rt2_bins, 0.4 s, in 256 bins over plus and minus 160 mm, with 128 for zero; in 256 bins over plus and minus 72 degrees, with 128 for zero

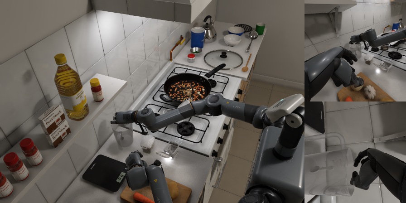R 861 -106 152, 65 -40 -65, 70 64 31, 6, tips 17 31 108, 25 62 109, 6 44 71, -13 41 64. L 560 135 223, -8 -50 -86, -89 43 -17, 60, tips 17 -9 124, 27 -85 125, 6 -85 125, -16 -86 121. Camera 159 712 1171, 38 -66 -65, -89 -46 -6

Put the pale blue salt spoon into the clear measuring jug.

0 127 128 131 128 128 128 234 128 128 128 128 128 128 128 128 129 128 128 129 128 128 128 128 128 128 95 128 128 128 128 128 128 128 128 128 128 128 128
